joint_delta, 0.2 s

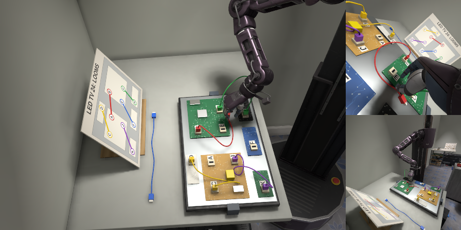R joints -7 64 -44 117 -1 -72 108, 311 -330 108, 0 0 -100, 72 -70 0, 10, tips 12 24 104, 13 55 105, 5 37 62, -8 34 56, -18 33 50. Torso joints 883. Base. Camera 1019 -71 1040, -50 -38 -78, -55 83 -6

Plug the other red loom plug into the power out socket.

R514484483479493503505493t501507498i501493498m500500499r500500499l500500499 B500500500
